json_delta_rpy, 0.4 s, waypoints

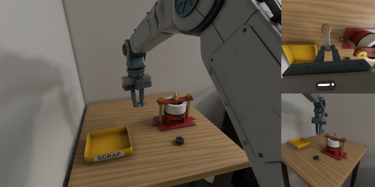R 664 60 117, -5 -1 -100, 12 -99 1, 21. Camera 123 159 407, 90 -18 -41, -22 -98 -4

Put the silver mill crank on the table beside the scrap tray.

{"arm": {"position": {"x": 2.8, "y": 48.0, "z": -75.0}, "rotation": {"roll": -0.2, "pitch": 1.0, "yaw": 2.4}, "grip": 0.10}}
